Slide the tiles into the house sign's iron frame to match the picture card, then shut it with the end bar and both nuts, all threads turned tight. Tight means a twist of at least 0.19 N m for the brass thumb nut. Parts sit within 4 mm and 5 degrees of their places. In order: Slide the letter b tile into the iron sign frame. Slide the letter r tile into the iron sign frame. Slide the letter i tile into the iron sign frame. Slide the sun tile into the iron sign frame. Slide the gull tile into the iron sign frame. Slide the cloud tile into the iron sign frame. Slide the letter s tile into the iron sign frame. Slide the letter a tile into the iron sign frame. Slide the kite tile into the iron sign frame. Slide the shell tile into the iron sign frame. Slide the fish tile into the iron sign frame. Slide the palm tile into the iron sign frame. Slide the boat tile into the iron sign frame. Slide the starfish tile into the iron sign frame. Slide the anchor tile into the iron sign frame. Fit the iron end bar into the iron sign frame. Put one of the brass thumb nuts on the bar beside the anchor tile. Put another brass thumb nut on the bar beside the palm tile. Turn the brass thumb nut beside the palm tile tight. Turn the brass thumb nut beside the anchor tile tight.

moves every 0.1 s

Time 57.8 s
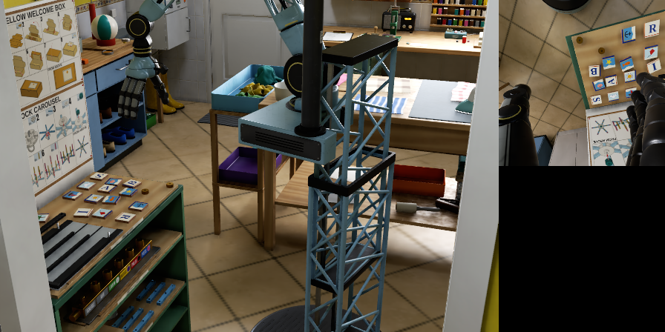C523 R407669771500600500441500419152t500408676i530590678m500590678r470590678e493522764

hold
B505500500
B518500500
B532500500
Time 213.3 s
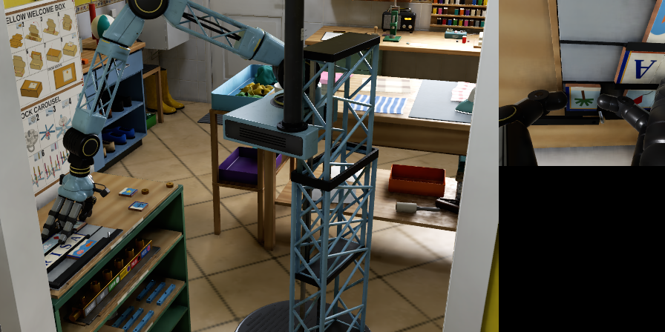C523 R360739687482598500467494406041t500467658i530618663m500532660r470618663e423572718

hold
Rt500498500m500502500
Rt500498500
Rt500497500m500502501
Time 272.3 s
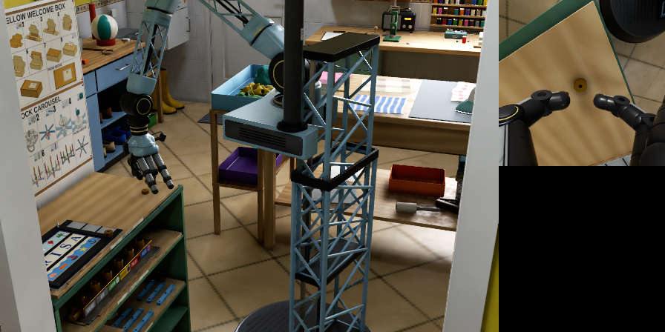C523 R404731750502600497564497424032t500471658i530625657m500527660r470624657e442557782

hold
hold
R500512499
R501523498
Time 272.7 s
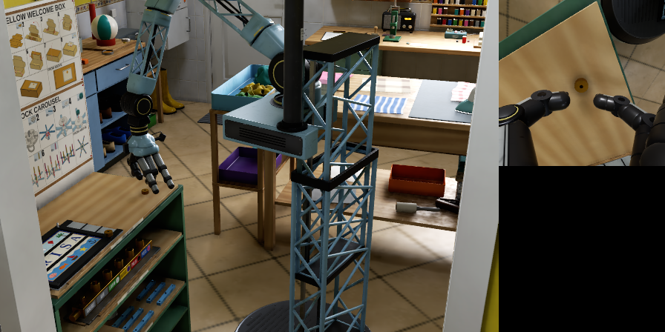C523 R404732750502600497565497424032t500471658i530625657m500527660r470624657e441558782

R500525498
R500519499
R501513500
R501510500t500502500m500498500
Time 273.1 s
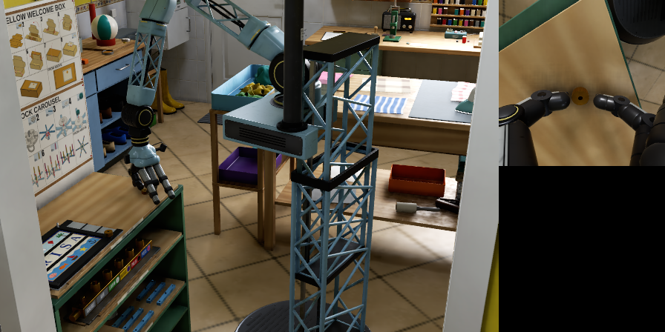C523 R404741749502600497564497424032t500471658i530625657m500527660r470624657e435564779

Rt500505500m500495500
hold
Rm500495500
R500501500t500503500m500495500
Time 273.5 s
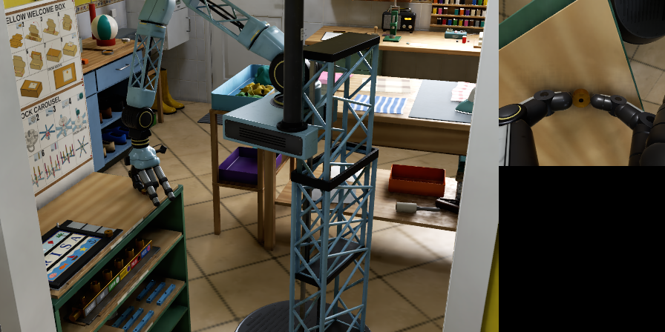C523 R404742749502600498565497424024t500475658i530625657m500522660r470624657e434565778

Rt500503500m500495500
Rm500499500
Rt500500499m500498499
Rt500502499i500497502m500494497r500495504
Rt500504498i500493506m500491495r500493506
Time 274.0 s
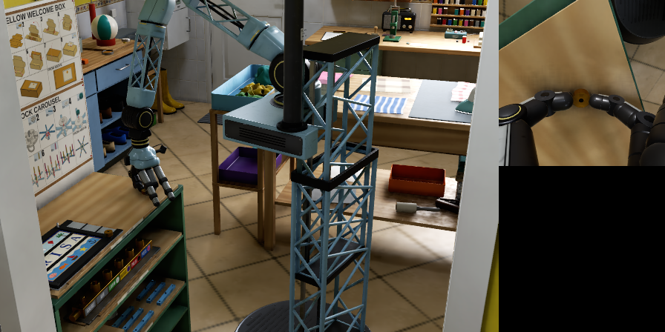C523 R404742749502600498565497424021t500475657i530624658m500519660r470624658e434565778

Ri500493506m500491495r500493506
Rt500506498i500492506m500491496r500492506
Ri500492506r500492506
R501499500i500492506m500492497r500492506
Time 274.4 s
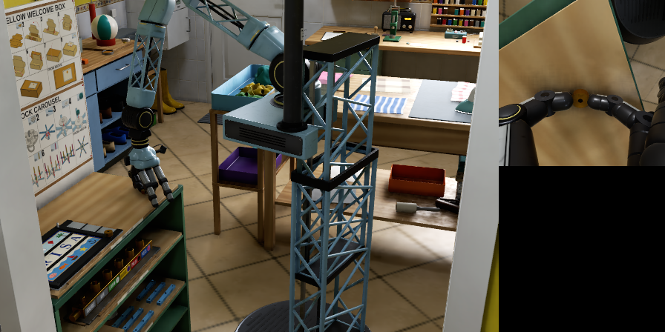C523 R404742749502600498565497424019t500476657i530614665m500518659r470614665e434565778

R501497500t500506498i500492505r500492505
R500495500i500492505r500492505
R500492500i500493505r500492505
R500488500i500492504r500492505
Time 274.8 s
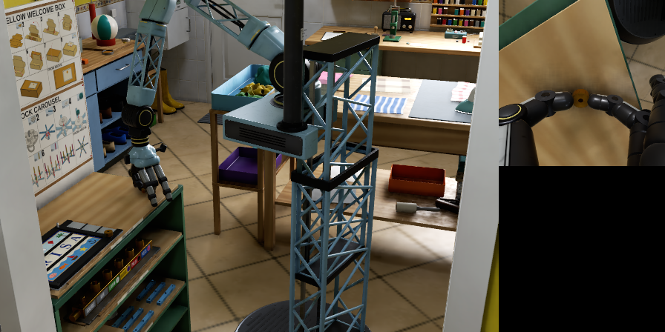C523 R404740749502600497565497424018t500476657i530606671m500518659r470607670e436564779

R500484500i500495503r500492505
R500482500i500500499r500493503
R499481499i500498501
R493486493500505500500
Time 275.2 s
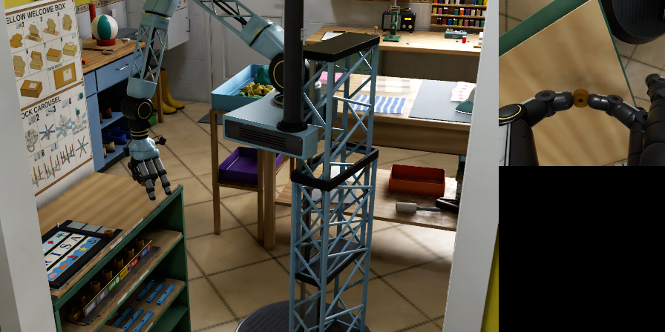C523 R404733749502600498565497424018t500476657i530602673m500518659r470598675e440559781

R487494487500511500500i500495502r500497501
R477498476500519500500
R470498469500525500500
R465497464500528500500i500497501
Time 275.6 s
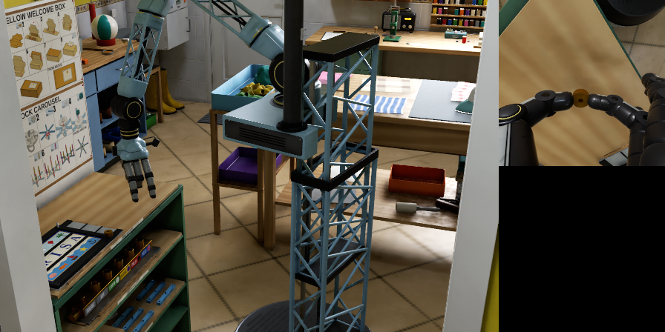C523 R395731740501600497543497410018t500476657i530597675m500518659r470595676e437559773

R464498462500530500500
R463498462500531500500
R462498461500530500500
R462498461500530501500
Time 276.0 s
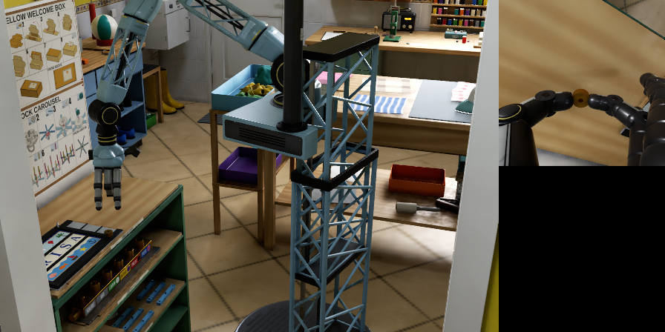C523 R379730724500600497499497400018t500476657i530595676m500518659r470595676e430562758

R463499462500530501500
R463499462500531501500
R463500462500531501500
R463500461499530501500
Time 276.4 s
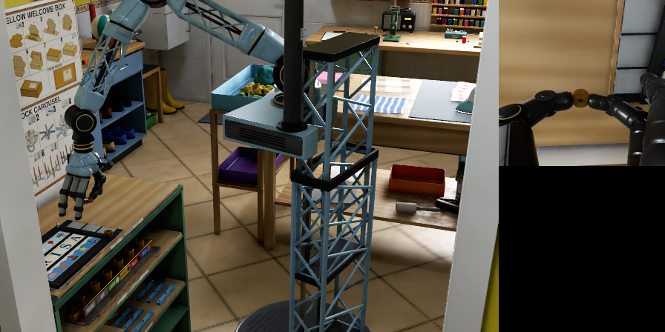C523 R363730708499600497455497411018t500476657i530595676m500518659r470595676e424567742

R463500461500530501500
R465500463500529501500
R468501466500526501500
R475501475500520501500
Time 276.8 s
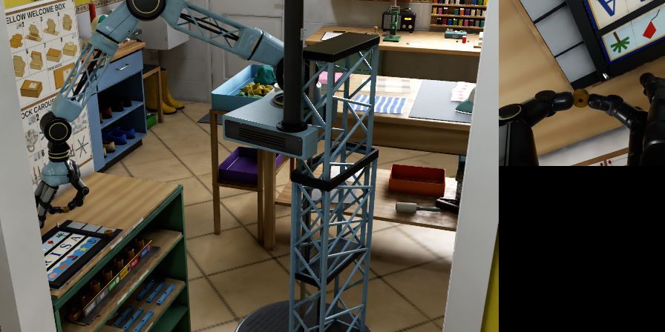C523 R348731692498600498422497438018t500476657i530594676m500518659r470595676e420575726

R484501484500513501500
R492501492500507501500
R496500496500503501500
R498499499
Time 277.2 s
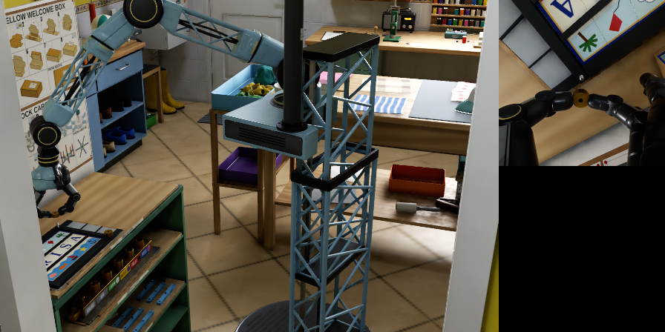C523 R343731687497600499414497449018t500476657i530594676m500518659r470595676e419579720

hold
hold
R504502494
R508505488
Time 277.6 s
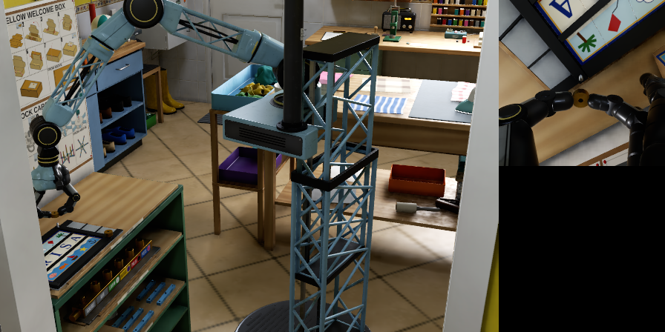C523 R344731686497600499414497449018t500476657i530594676m500518659r470595676e419579719

R508506487
R505505492
R502504498
R501503500
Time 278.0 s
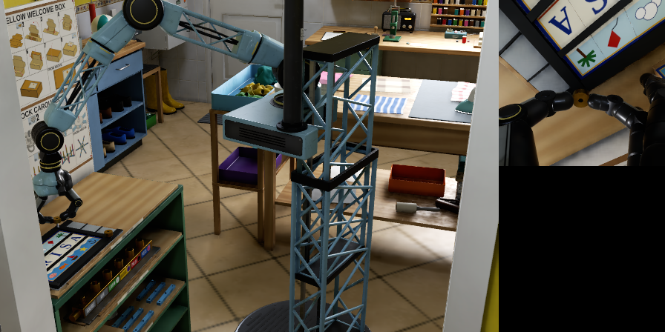C523 R346734682497600499414497449018t500476657i530594676m500518659r470595676e419579717

R500503500
R500503500
R500504500
R500505500
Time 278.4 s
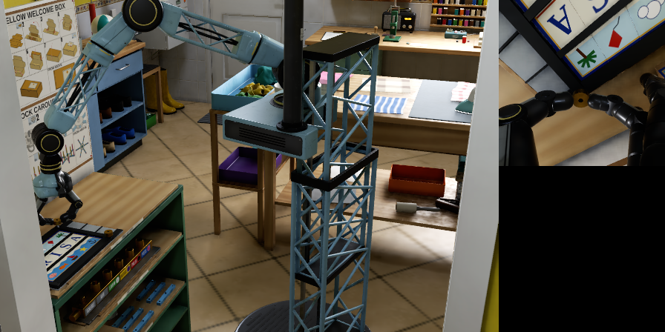C523 R346735682497600499414497449018t500476657i530594676m500518659r470595676e419581716

R501505500
R500503500t500505498m500494498
R500501500t500502499m500498499
Rt500499500m500500499
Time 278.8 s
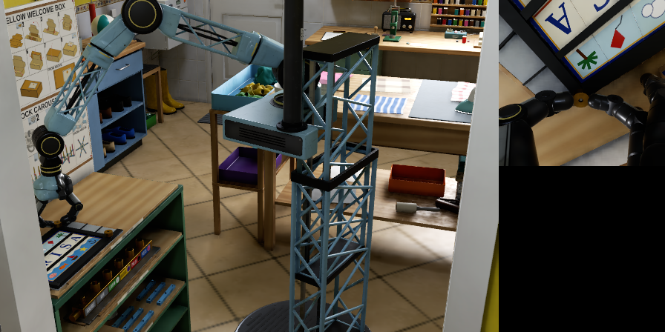C523 R346737682497600499414497449019t500476657i530594676m500518660r470595676e418582716

Rm500500499
Rt500499500m500500499
Rt500499500m500501500
Rt500496500m500503500
Rt500494500i500510495m500507500r500510495
Rt500494500i500517491r500517491
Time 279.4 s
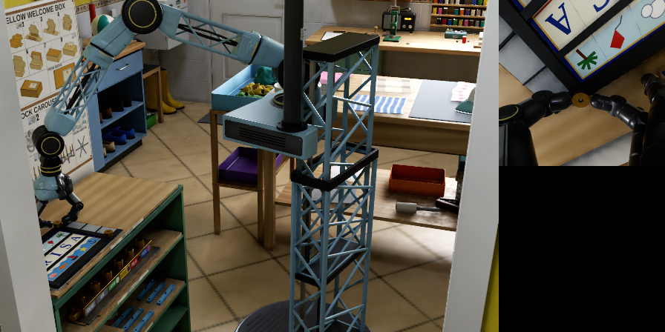C523 R346737682497600499414497449029t500472657i530599674m500524660r470599674e418582716

Rt500498500i500517491r500517491
Ri500516490r500516489
Ri500515489r500514489
R500499500r500511491
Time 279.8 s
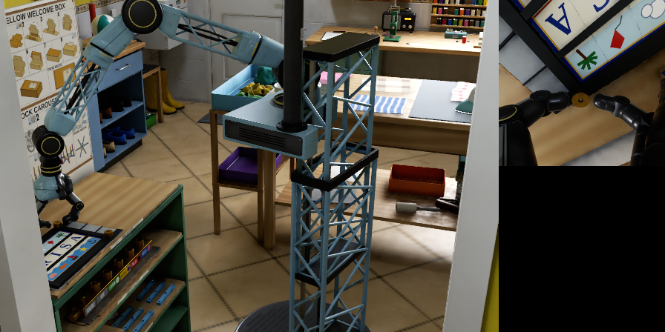C523 R346737682497600499414497449033t500470657i530619662m500527660r470619661e418582716

R500495500i500507494
R501491500i500503497r500504497
R501486501t500501500i500502498
R501483501
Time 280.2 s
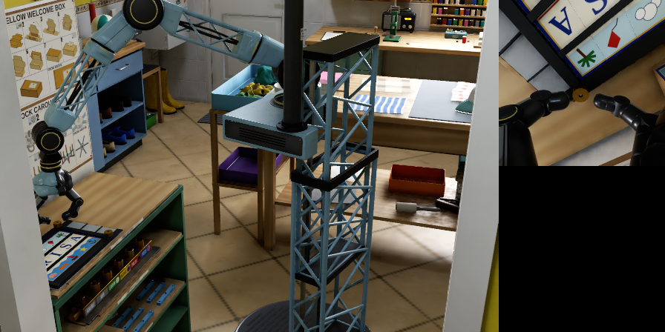C523 R346733682496600499414496449033t500471657i530624657m500527660r470625657e419579717

R500485500
R500490500
hold
hold
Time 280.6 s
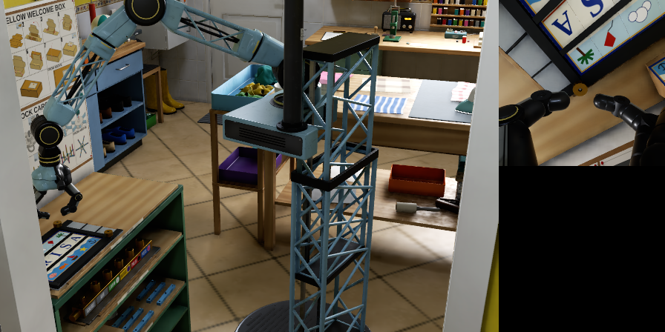C523 R346729682497600499414496449032t500471657i530624657m500527660r470625657e420576717

hold
R501493500
R501488500
R500490501
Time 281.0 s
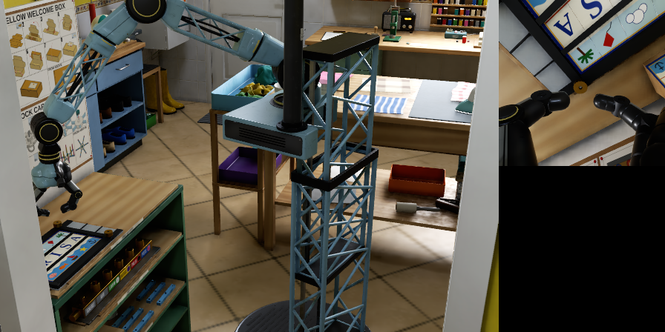C523 R346726682497600499414496449032t500471657i530624657m500527660r470625657e421574717

hold
hold
hold
Rt500500501m500500501
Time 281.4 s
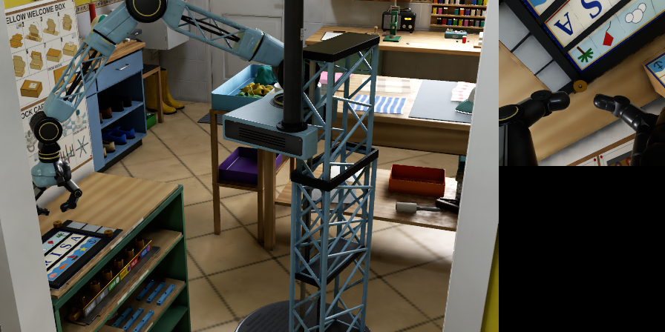C523 R346726682497600499414497449032t500471657i530624657m500527660r470625657e421574718

Rt500493508m500507507
R500500500t500474519m500527518
Rt500450520m500549519
Rt500447512m500555510
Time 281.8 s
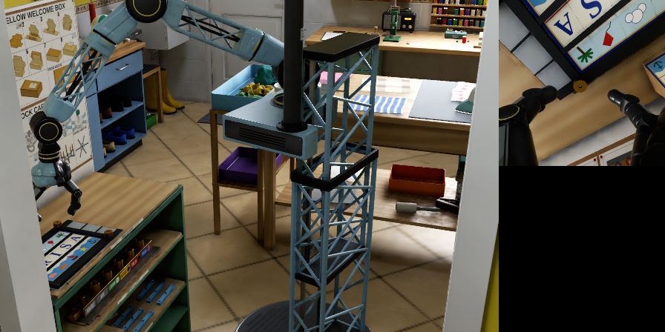C523 R346726682497600499414497449099t500440678i530624657m500562680r470625657e421574718

Rt500462503m500538501
Rt500481498m500519497
Rt500489497
Rt500494498
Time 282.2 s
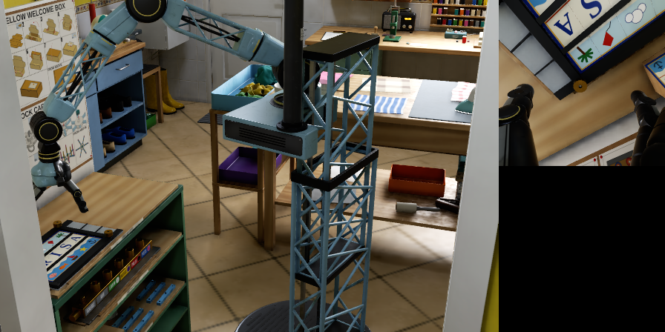C523 R346726682497600499414497449152t500410677i530624657m500590678r470625657e421574718

Rt500498499m500498500
R500499500500496500500t500504499m500494500
R501499500500492500500t500508500m500491500
R501499500500486500500t500510500m500490500
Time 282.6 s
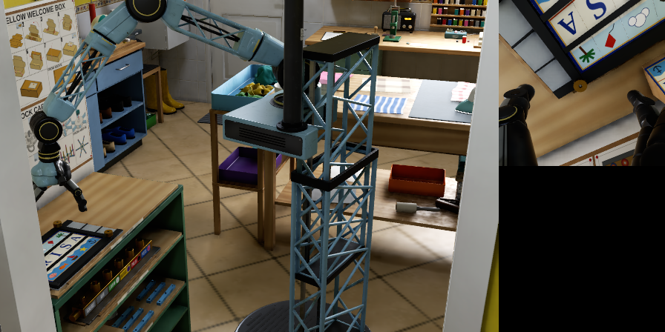C523 R346726682497600499419497442145t500415676i530624657m500582678r470625657e421574718

R501499499500481500500t500510500m500490500
R501499499500478500500t500509500m500490500
R502499499500477499500t500507499m500489500
R502499499500476499500t500506499m500489500
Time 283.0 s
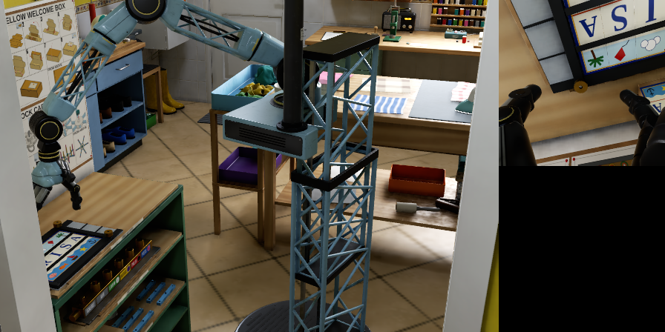C523 R347726682498600498442497419122t500425676i530624657m500570678r470625657e420575723

R501499499500476500500t500506499m500489500
R501499500500477500500t500507500m500489500
R501499499500477500500t500508500m500489500
R501500499500476500500t500508500m500489500
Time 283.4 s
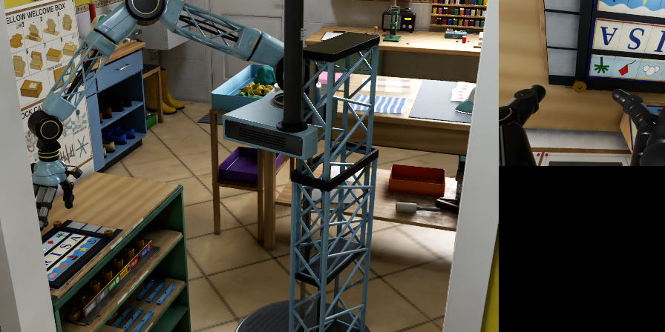C523 R347725681499600498474497404102t500432676i530624657m500557678r470625657e419577728

R502500499500476500500t500509500m500488500
R502499499501477500500t500509500m500488500
R501499499501477500500t500509500m500488500
R501500499500476500500t500509500m500488500
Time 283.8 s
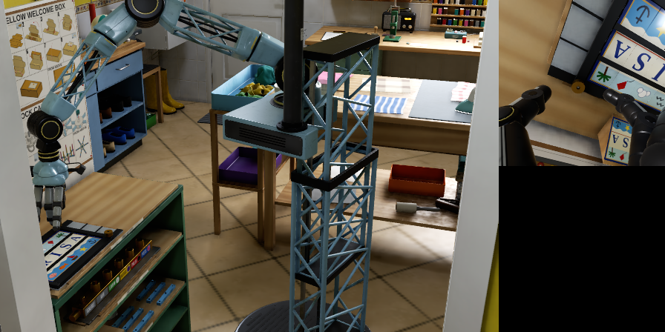C523 R347725681499600498509498400079t500441676i530624657m500543678r470625657e418578732

R501500499500476499500t500509500m500488500
R501500500500477499500t500509500m500488500
R501500499500477500500t500510500m500488500
R502500499500476500500t500511500m500494500
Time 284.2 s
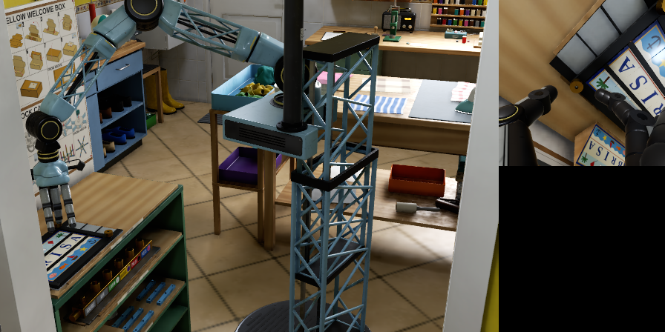C523 R348725680501600498544498410055t500451676i530624657m500529678r470625657e417581736

R502499499500476500500t500512500m500495500
R501499499500477500500t500512500
R501500499500477500500t500512500
R501501500501476501500t500512500
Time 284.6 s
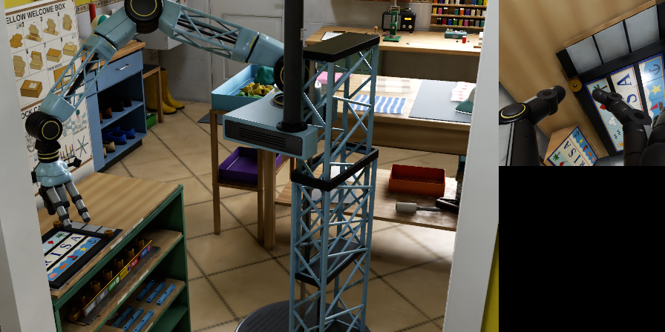C523 R348725680501600499572498431039t500464676i530624657m500526678r470625657e416583740

R501500499500476501500t500505499i500499501m500492498r500498502
R502499498500477500500i500501500m500500499r500501500
R502500499500477500500t500503500m500501500
R501500499500476500500
